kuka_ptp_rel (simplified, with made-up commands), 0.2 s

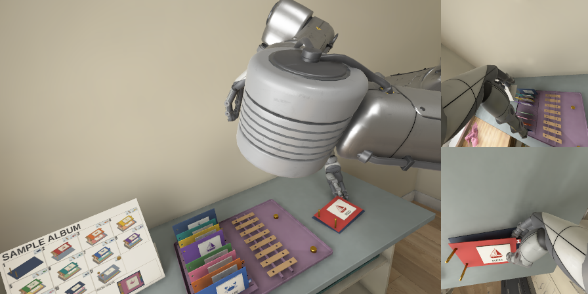R joints 51 72 -94 93 -65 56 -93, 400 -274 43, -40 81 -43, -6 -49 -87, 29, tips 15 30 134, 25 71 135, 7 79 136, -11 72 131. L joints 97 51 -60 118 75 -98 86, 610 59 525, 0 0 -100, -100 0 0, 104, tips 9 10 133, 25 -112 135, 6 -113 135, -11 -113 131. Torso joints 809. Base. Camera 379 609 690, 51 -77 -38, -86 -48 -18

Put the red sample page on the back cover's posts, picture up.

R: PTP_REL {A1 -0.13, A2 2.81, A3 -0.26, A4 4.34, A5 -3.72, A6 -2.78, A7 1.31}
R: GRIP(31.7)
R: SET_middle({middle_x 0.0, middle_y -3.0, middle_z 0.2})
L: PTP_REL {A1 -0.05, A2 0.07, A3 0.02, A4 0.08, A5 -0.01, A6 0.02, A7 0.01}
SET_base({forward 0.0, left -0.1, turn_left -0.05})
